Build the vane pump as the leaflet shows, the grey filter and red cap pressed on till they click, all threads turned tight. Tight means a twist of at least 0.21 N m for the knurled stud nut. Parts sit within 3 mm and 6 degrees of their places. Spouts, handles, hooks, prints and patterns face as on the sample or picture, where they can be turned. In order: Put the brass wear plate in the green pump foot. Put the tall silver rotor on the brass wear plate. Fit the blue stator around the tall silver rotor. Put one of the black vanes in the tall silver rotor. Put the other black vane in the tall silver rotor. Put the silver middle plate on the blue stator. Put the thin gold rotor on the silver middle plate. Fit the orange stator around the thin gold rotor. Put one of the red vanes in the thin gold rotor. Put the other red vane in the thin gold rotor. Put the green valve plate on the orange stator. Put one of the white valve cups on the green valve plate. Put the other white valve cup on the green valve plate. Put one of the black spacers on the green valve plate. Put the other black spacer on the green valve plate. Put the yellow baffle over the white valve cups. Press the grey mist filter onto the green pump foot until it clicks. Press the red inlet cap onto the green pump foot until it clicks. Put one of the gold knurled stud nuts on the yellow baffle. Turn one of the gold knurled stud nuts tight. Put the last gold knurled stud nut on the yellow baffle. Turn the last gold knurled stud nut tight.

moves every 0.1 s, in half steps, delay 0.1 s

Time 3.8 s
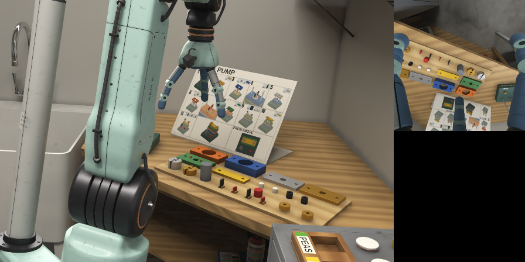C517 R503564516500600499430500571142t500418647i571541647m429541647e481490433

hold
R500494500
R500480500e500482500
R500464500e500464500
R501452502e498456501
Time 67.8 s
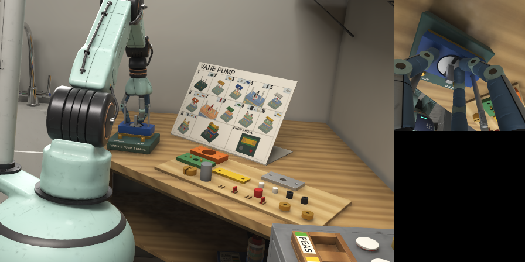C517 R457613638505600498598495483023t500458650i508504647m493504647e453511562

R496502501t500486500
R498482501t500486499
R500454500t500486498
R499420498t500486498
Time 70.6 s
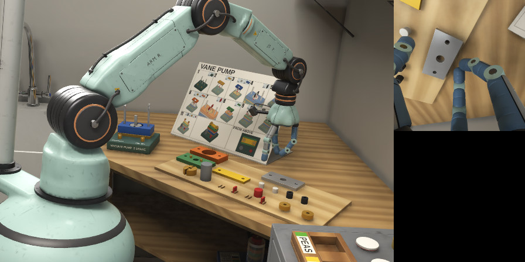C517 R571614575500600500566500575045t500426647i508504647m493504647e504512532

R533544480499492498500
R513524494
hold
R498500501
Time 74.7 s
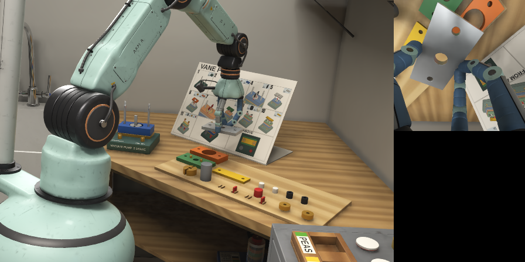C517 R526600601501600500544500590035t500436646i505504646m495504646e483499537

R391472567499486503500
R387472569499486503500
R387474569501486502500
R389476568500486500500
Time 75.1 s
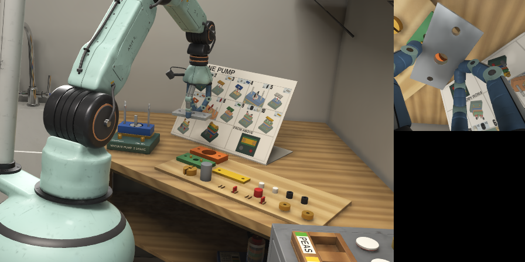C517 R502594616500600499535500594035t500436646i505504646m495504646e472497541

R390478565498486501500
R386480567499486503500
R389484568501488502500
R391488567501488502500
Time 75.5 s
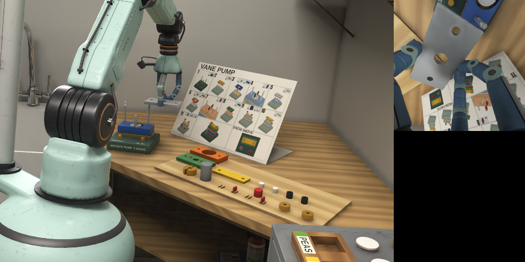C517 R477590630501600499525501597035t500436646i505504646m495504646e463499548

R399494561499488503500
R423504547498490501500
R450510529500494500500
R477506513
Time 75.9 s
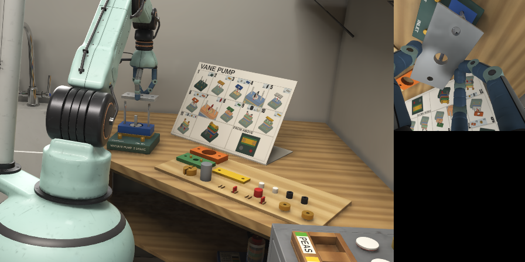C517 R458590642501600499517501599035t500436646i505504646m495504646e454506557

hold
R502498499
hold
hold
R501506497501498502500
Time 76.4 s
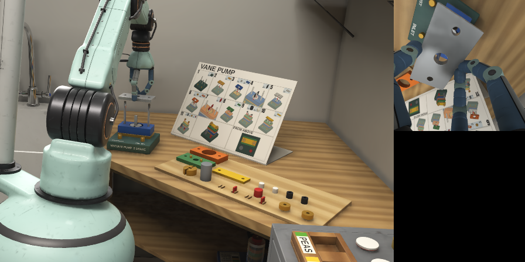C517 R456591643500600500517500599035t500436646i505504646m495504646e453507558

R501516497
R502516499
R502512499
hold
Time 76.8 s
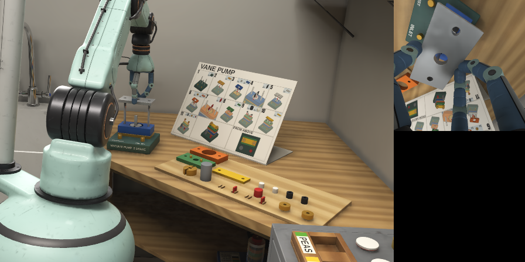C517 R456594642500600500516500599035t500436646i505504646m495504646e453508558

hold
hold
R500514500
R500532500
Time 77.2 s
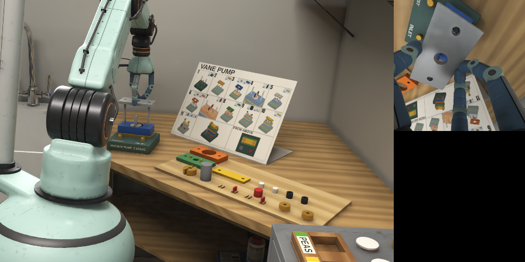C517 R456595642500600500516500599035t500436646i505504646m495504646e453508558

R500546500
R499554498
R501556497
R502550499
